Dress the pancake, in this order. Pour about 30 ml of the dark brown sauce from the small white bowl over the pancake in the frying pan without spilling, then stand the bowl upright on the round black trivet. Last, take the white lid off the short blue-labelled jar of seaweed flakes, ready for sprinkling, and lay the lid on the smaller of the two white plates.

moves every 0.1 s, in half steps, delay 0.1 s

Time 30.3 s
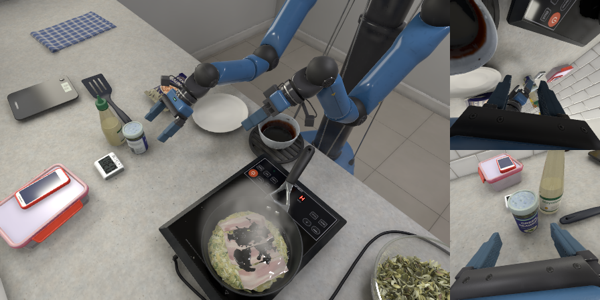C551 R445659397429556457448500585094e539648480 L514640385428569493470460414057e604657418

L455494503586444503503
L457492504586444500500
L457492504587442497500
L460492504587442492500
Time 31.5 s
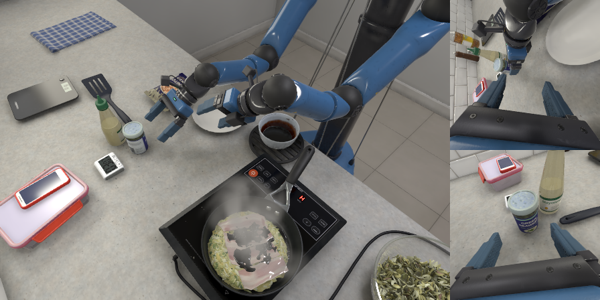C551 R445659397429556457448500585094e539648480 L489635388431564535572564525073e589635406

L477502505581448467500
L480504505575454467500
L483506505567460469500
L487506504549470477500
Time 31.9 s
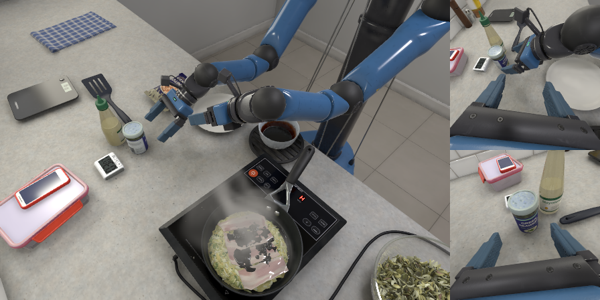C551 R445659397429556457448500585094e539648480 L484636389433558546564516575073e587630403

L493504501530480486503
L497502500515490492500
hold
hold
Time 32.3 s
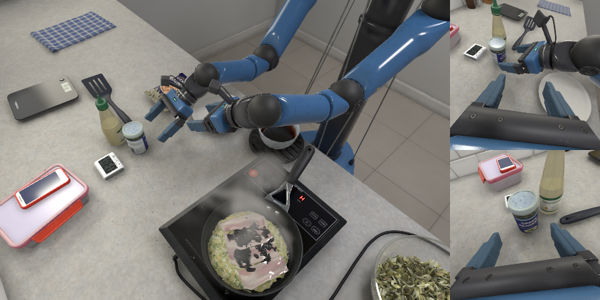C551 R445659397429556457448500585094e539648480 L483637389432556548558500582075e586628403

hold
hold
hold
hold
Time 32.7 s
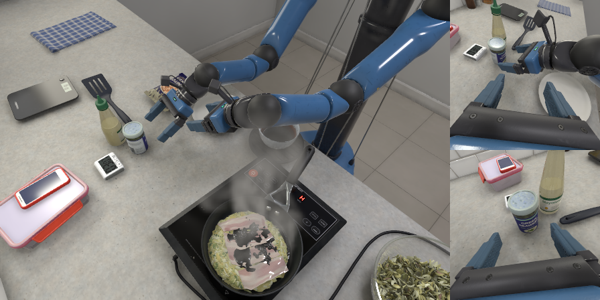C551 R445659397429556457448500585094e539648480 L483637389432556548558500582076e586629403

hold
hold
hold
hold
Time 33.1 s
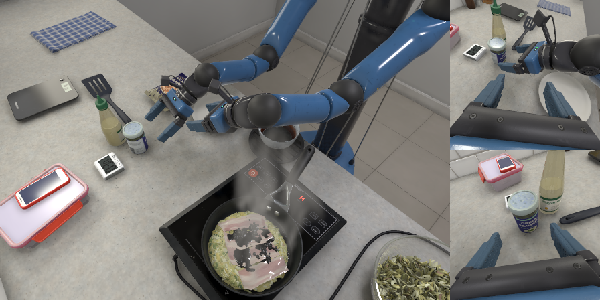C551 R445659397429556457448500585094e539648480 L483637389432556548558500582076e586629403

hold
hold
hold
hold
